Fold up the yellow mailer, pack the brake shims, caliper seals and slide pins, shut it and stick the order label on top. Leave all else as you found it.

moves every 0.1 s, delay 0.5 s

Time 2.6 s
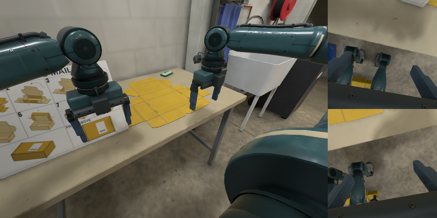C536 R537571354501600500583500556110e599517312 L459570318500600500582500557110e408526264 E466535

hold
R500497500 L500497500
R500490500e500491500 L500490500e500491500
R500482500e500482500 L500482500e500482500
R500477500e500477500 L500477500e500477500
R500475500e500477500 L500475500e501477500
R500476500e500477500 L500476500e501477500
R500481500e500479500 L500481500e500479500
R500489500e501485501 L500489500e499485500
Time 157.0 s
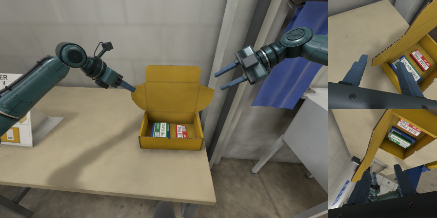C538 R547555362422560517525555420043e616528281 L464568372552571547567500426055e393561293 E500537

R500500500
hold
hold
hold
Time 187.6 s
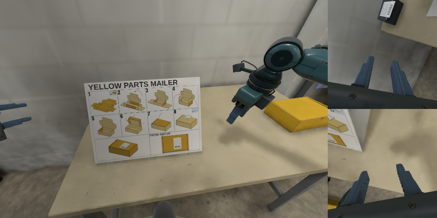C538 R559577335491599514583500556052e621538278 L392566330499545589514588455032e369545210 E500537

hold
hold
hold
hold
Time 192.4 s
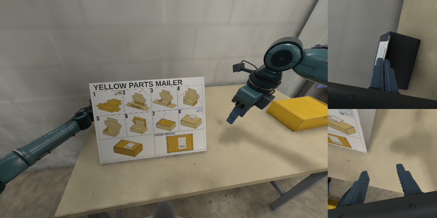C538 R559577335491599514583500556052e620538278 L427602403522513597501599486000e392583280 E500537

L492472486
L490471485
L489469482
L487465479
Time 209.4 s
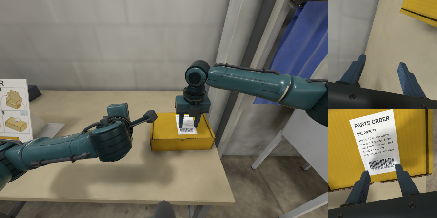C538 R523593343500600504600500507050e590540304 L465578339482547586510588454060e404576294 E500537

R523473492502483501500e518490484
R515483495501489501500e510493490
Re503499497
hold
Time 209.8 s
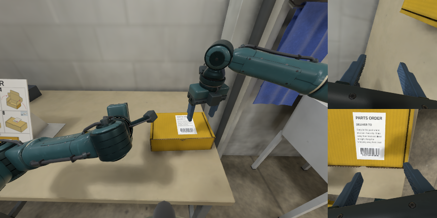C538 R533579340496600506595502531076e599535298 L465578339482547586510588454060e403576294 E500537

hold
hold
hold
hold
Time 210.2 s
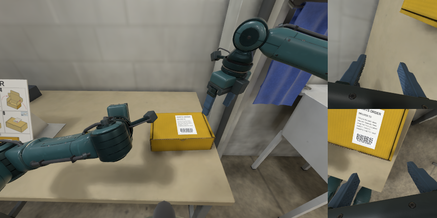C538 R542569337492599507585503553090e607532292 L465578339482547586510588454060e403576294 E500537

hold
hold
hold
hold
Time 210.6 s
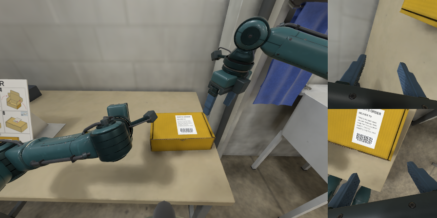C538 R542569337492599507585503553090e607532292 L465578339482547586510588454060e403576294 E500537

hold
hold
hold
hold
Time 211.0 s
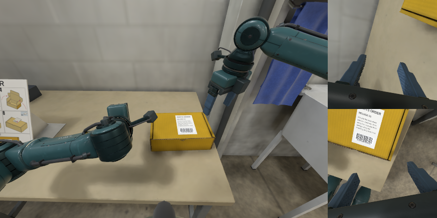C538 R542569337492599507585503553090e607532292 L465578339482547586510588454060e403576294 E500537

done
